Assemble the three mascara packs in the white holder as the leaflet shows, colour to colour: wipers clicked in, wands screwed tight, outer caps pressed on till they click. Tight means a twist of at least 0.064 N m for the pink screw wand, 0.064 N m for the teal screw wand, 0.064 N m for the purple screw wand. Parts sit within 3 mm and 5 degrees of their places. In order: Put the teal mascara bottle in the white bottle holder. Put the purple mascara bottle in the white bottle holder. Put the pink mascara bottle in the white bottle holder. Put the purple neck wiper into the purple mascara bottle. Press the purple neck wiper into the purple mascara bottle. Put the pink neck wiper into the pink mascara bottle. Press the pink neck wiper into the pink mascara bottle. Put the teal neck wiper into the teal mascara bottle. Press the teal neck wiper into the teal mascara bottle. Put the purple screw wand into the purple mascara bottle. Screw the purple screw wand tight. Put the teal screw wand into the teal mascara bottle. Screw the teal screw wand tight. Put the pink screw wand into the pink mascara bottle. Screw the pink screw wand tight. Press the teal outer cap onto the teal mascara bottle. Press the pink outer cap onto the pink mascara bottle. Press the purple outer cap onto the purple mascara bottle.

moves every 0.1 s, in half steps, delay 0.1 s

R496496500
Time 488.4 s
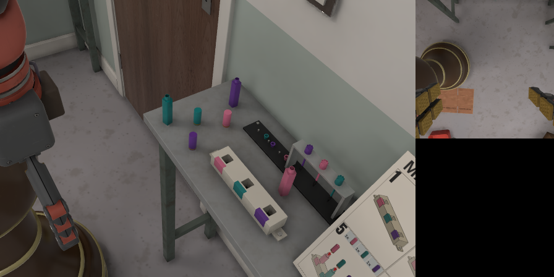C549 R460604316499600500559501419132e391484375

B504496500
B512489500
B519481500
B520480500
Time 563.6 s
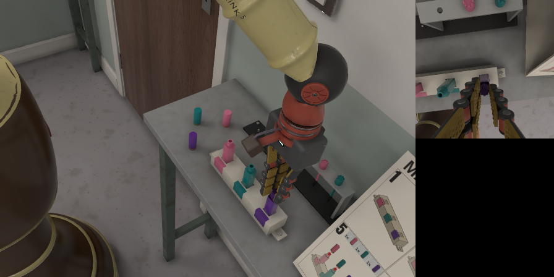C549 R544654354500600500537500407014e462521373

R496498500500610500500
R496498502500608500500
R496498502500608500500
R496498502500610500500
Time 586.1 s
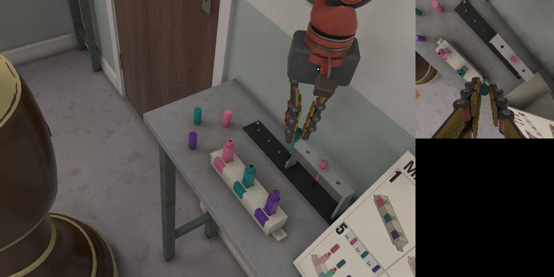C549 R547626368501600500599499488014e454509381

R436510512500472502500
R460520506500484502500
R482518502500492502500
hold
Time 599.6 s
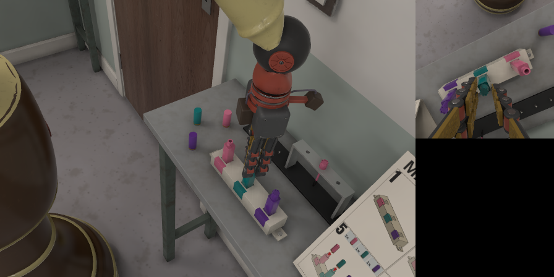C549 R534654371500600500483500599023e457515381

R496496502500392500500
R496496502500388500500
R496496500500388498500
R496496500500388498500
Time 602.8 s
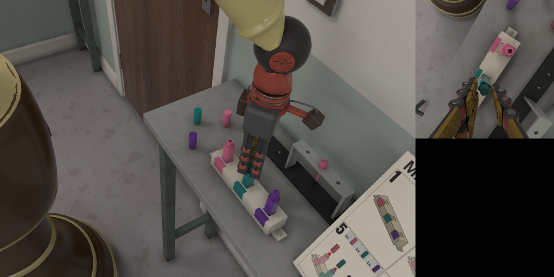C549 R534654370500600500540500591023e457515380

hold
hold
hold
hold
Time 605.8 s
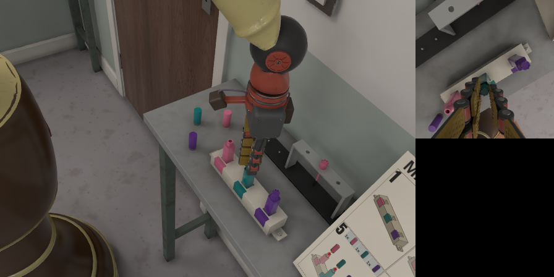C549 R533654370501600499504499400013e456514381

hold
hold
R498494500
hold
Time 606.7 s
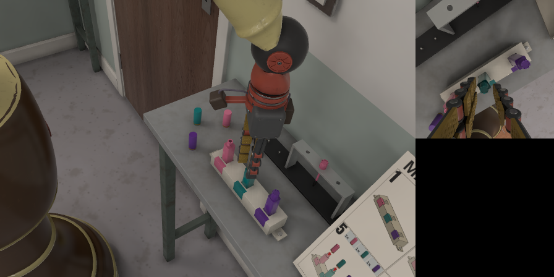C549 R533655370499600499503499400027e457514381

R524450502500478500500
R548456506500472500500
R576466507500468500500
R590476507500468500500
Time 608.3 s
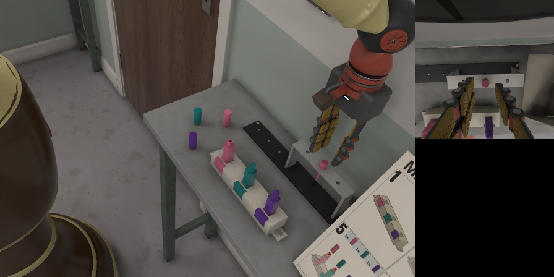C549 R570646373500600500554500416034e475532382

R498504500
R498518498
R496532498500500500492
R496536498
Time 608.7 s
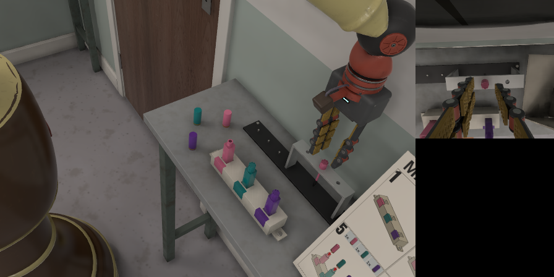C549 R571648373500600500554500416034e476533382

R498526500
R498510502
hold
R494494500500500498476
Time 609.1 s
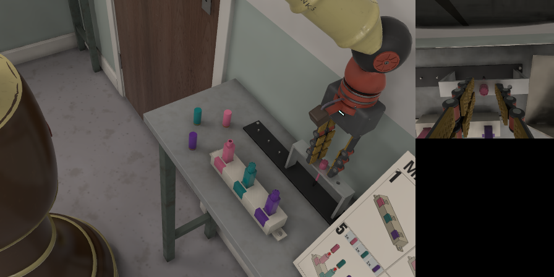C549 R571654373499600500554500416033e478536382

hold
hold
hold
hold
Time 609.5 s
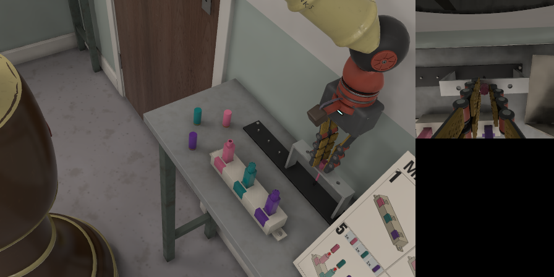C549 R571653373500600500554500416014e477536381

hold
R498476502500492500500
R498452502500482500500
R498426500500472500500
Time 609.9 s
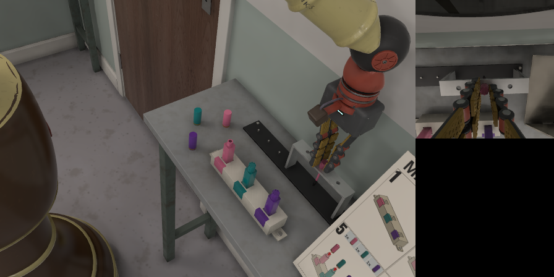C549 R571653373500600500556500417014e477535382

R494414500500464500500
R496406500500462500500
R490412502500462500500
R464442510500462502500
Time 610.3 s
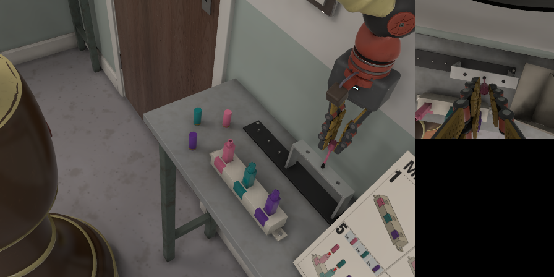C549 R571636373501600500574499432014e473527382

R436470519500462502500
R416488523500462500500
R412488523500462500500
R410488523500462502500
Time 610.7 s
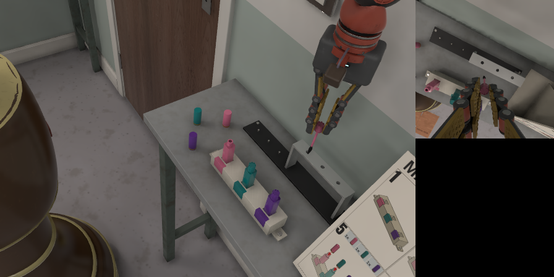C549 R560629376501600500590499455014e463516384

R414490525500462502500
R416490525500462502500
R414492525500462502500
R412490523500464502500
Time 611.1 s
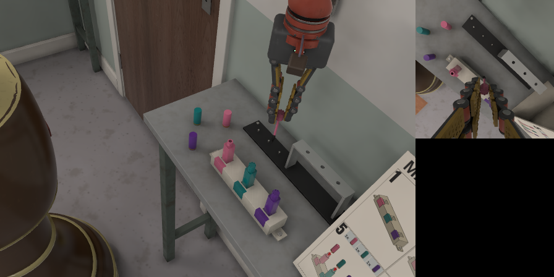C549 R542627381501600500598499482014e450505386

R416492523500464502500
R436504518500472500500
R460518512500484502500
R482516504500492502500
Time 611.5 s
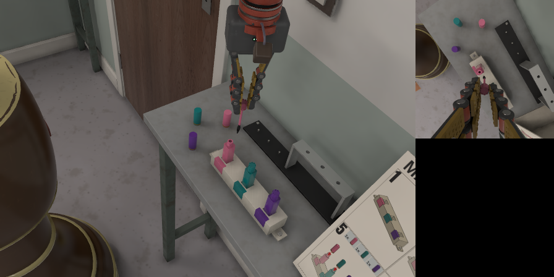C549 R526627386501600500600499507014e439498388

hold
hold
hold
hold
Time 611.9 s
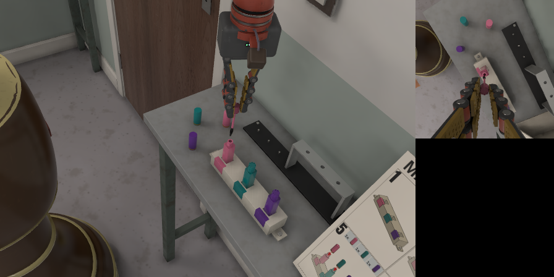C549 R524630386500600500599500510014e439499388

hold
R500508502
R500518502
R500522500
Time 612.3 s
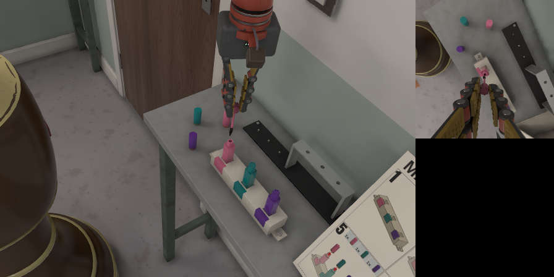C549 R524630386500600500599500510014e439499388

R498518500
R496522500
R496530500
R496542500
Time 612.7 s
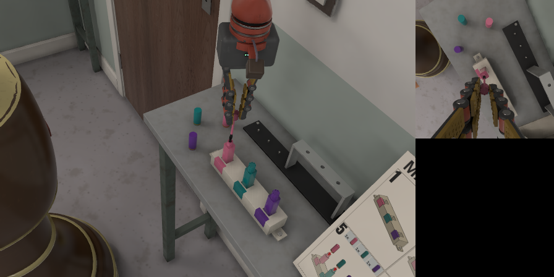C549 R524635386500600500599500510014e442501388

R496550500
R496552500
R496546498
R496536498
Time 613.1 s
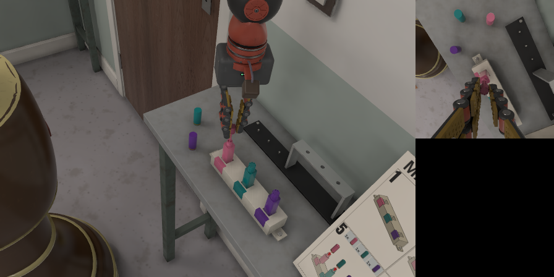C549 R524646386500600500599500510014e447506388

R496524500
R498516502
R496514502500508498500
R496508500500542498500
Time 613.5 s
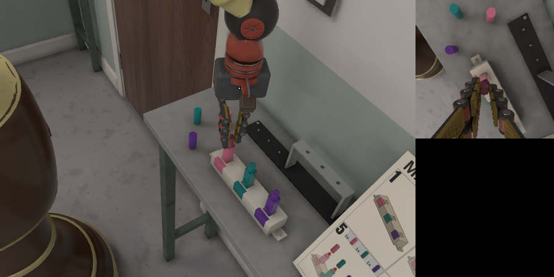C549 R524652386500600500599500510014e450509388

R496500500500580500500
R494500500500600500500
R494500500500604500500
R494498500502606500500
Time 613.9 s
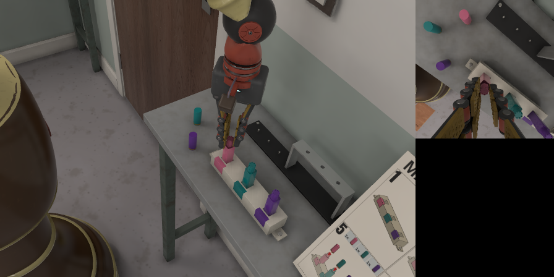C549 R524654386501600500593499463014e450509388

R494498500502606500500
R494498500502604502500
R496498502500604502500
R496500502500606502500
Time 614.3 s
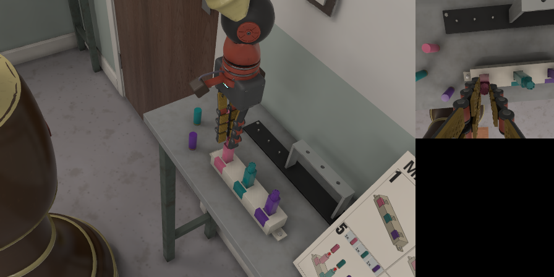C549 R523654386501600500542500409014e450509388

R496500502500606500500
R496498502500604500500
R496498502500604500500
R496498502502604500500
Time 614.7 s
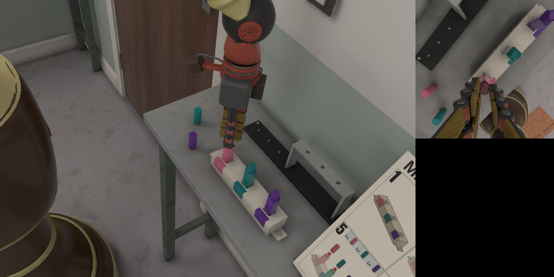C549 R523654386500600500467500406014e450509388

R496498502502604500500
R496498502500606500500
R496498502500606500500
R498498502500604500500
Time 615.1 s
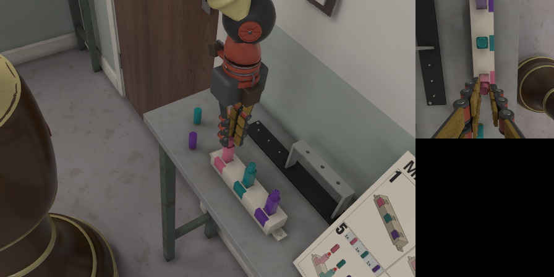C549 R523654387500600500411500454014e450509389

R498498500502604500500
R498498500502604500500
R498498500502606500500
R498498500500606500500
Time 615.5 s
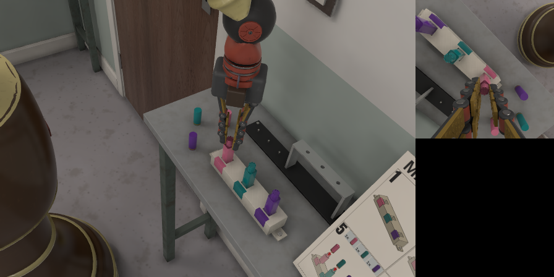C549 R524654387500600500404500528014e450509388

R498498500500604500500
R498498500500604500500
R498498500500598502514
R498498500500564502509
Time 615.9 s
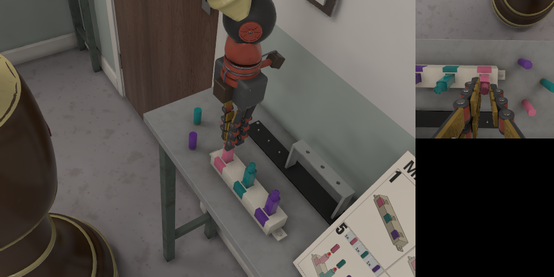C549 R524654387500600500450500586014e450509388

Re512498502
hold
hold
hold
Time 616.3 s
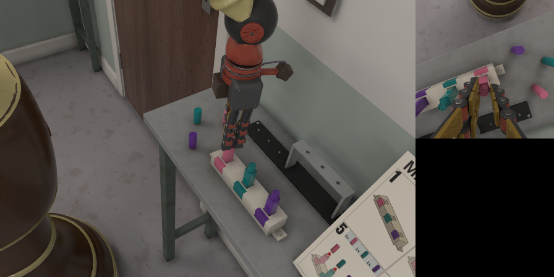C549 R524654386499600500476500597021e451510388

R496496500500492498500
R496496502500454498500
R496496502500414500500
R498496502500392500500
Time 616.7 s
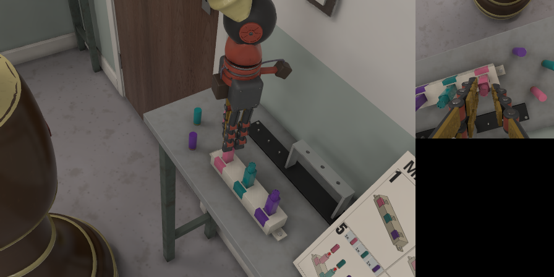C549 R524654387500600500463500593023e451509388

R496496500500388500500
R496496500500388500500
R496496500500388500500
R496496500500386500500
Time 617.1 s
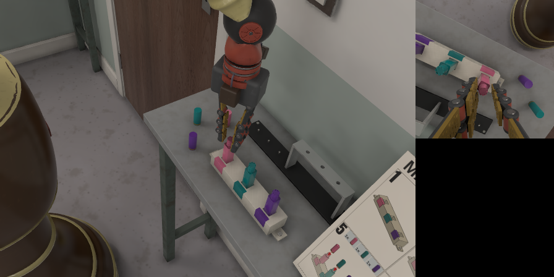C549 R524654387500600500408500539023e451509388

R496496500500386500500
R496496498500388500500
R496496498498388500500
R496496498498388498500
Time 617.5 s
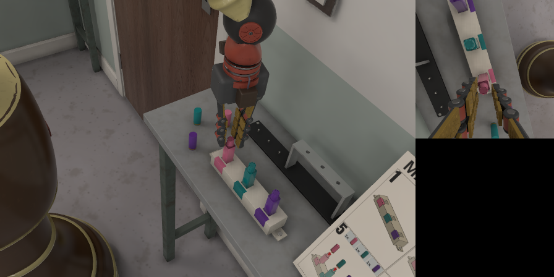C549 R523654387499600500409500459023e451509388

R496496500500388500500
R496496498500388500500
R498496498500388500500
R498498500500388500500
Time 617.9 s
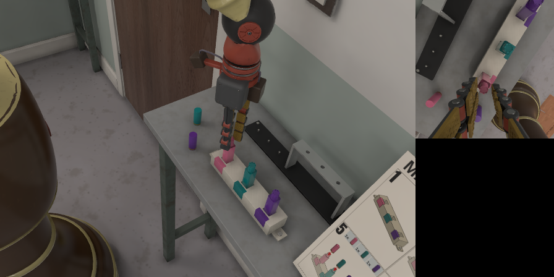C549 R523654386500600500467500406023e451509388

R498498500500386500500
R498496500498386500500
R500496498498388498500
R500496500500388500500
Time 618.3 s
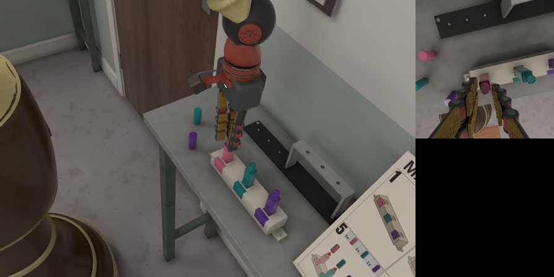C549 R523654386500600500547500411023e451509388

R498496500500388500500
R500496500500388500500
R498496502500388500500
R498496502500386500500
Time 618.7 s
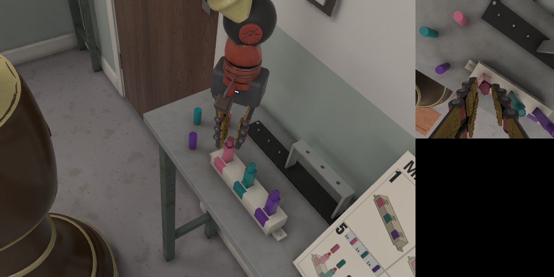C549 R524654386500600500596500473023e451509388

R498496502500386498500
R498496500500388498500
R498496502498388498500
R498496502498388500500
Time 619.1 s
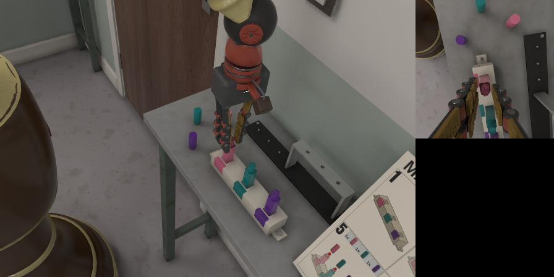C549 R524654386500600501585500552023e451509388

R498498502500396500500
R498498502500432500500
R498496500
hold
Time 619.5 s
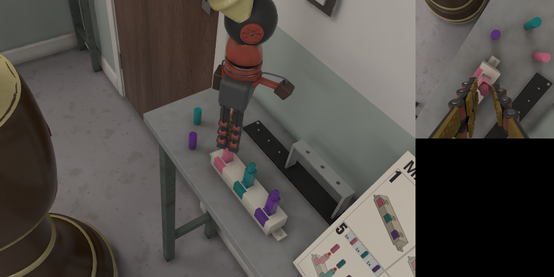C549 R524654386500600500533500594023e451510388

R496496500500500500487
hold
hold
hold
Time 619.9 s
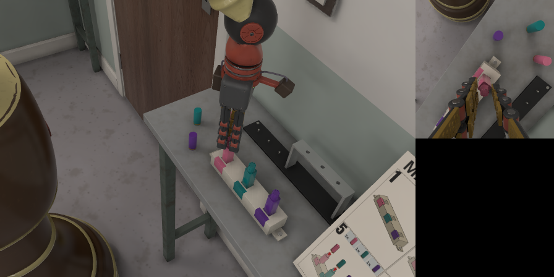C549 R524654386500600500531500595023e451510388

hold
hold
hold
R498496500500500500495
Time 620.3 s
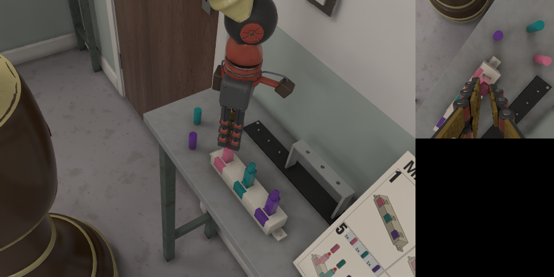C549 R524654386500600500531500595014e451510388

hold
hold
R498496500500546498500
R498496500500592498500
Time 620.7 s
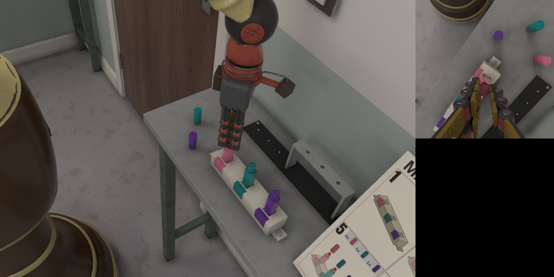C549 R524654386500600500533500594014e451510388

R496496498500612500500
R496496498500612500500
R496496498500612500500
R496496500500612500500
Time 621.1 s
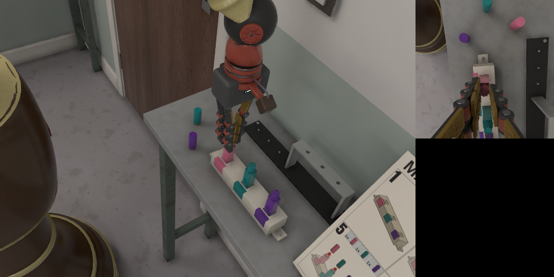C549 R524654386500600500591500542014e451510388

R494496500500612500500
R494496500500612500500
R494496500500612500500
R494498500500614500500
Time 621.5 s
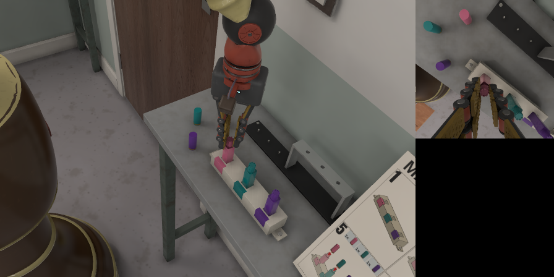C549 R524654386501600500593499463014e450509388

R494498500500614502500
R494498500502612502500
R496498500502612500500
R496496502500612500500
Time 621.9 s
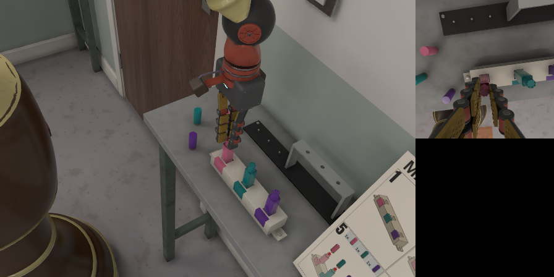C549 R523654386500600500536500407014e450509388

R496496502500612500500
R496496502500614500500
R496496502502614500500
R496496502502612500500
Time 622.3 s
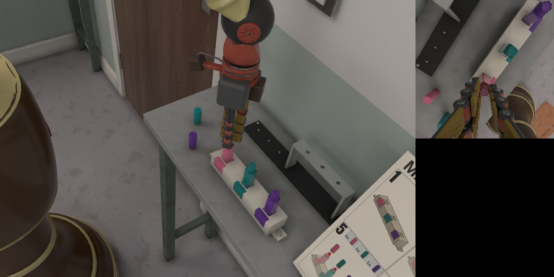C549 R523654386500600500456500410014e450509388

R498496502500612502500
R498496502500612502500
R498498502500612500500
R498498502500614500500
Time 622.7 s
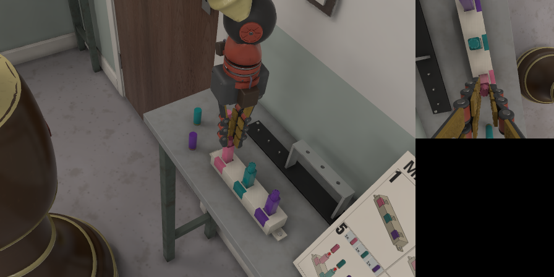C549 R523654387500600500405499470014e451510389

R498496502502614500500
R498496500502612500500
R498496500500612500500
R498496500500612500500
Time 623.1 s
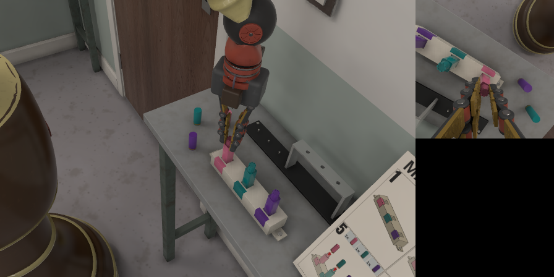C549 R524655387500600500413500549014e451510388

R498496500500612500500
R498496500500606500514
R498496500500568500509
R498496500500526500500
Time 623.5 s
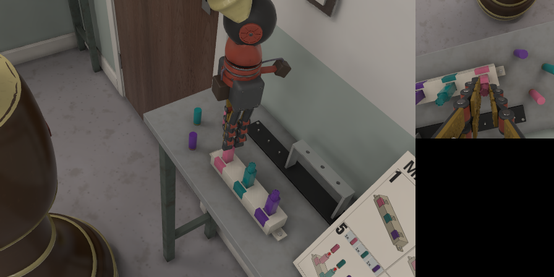C549 R524655387500600500471500596014e451510388

hold
hold
hold
hold
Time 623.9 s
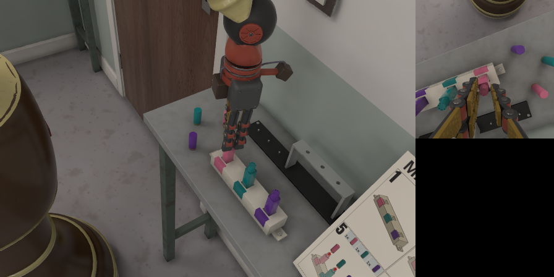C549 R524654387500600500476500597023e451510388

hold
R496496500500492500500
R496496502500456500500
R496496502500414500500
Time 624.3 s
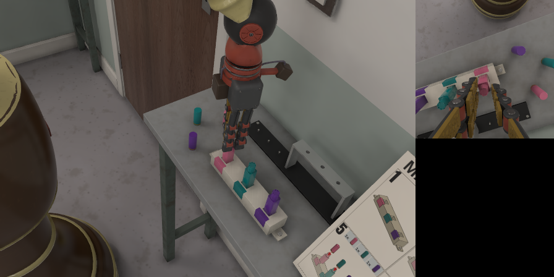C549 R524654387500600500470500595023e451510388

R496496502500392500500
R496498500500388500500
R496498500500388500500
R496496500500386500500
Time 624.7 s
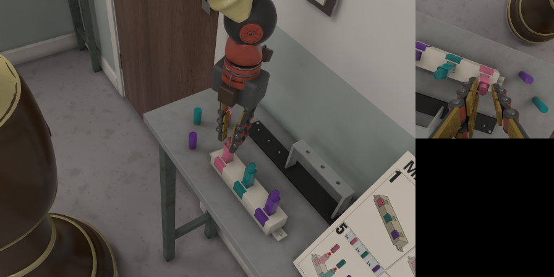C549 R524655387499600500412499548023e451510388

R496496500500386498500
R496496500500388498500
R494496498498388500500
R496496498498388500500
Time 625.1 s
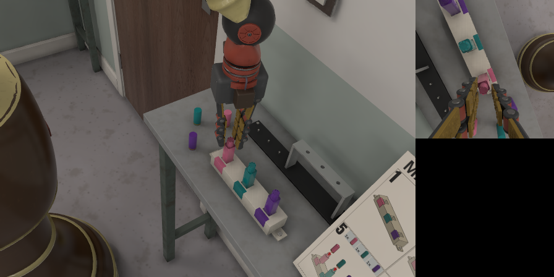C549 R523655387500600500405500469023e451510388

R496496500500388500500
R496496498500388500500
R498496498500388500500
R498498498500386500500
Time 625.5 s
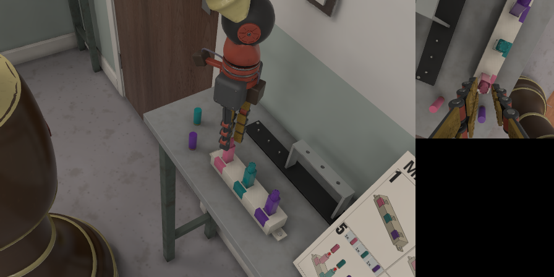C549 R523654386500600500457500409023e450510388

R498498500498386500500
R498496500498388500500
R498496500500388500500
R498496498500388500500
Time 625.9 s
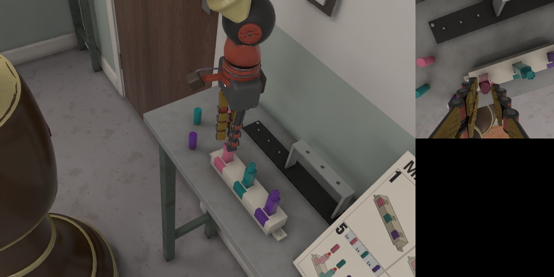C549 R523655386500600500537500407023e451510388

R498496498500388500500
R500496500500388498500
R500496502500386498500
R498496502500386500500
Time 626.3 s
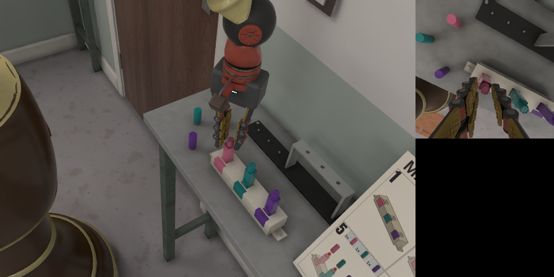C549 R524655386500600500593500463023e451510388

R498496502498388500500
R500496502498388500500
R500496502500388500500
R498496502500388500500
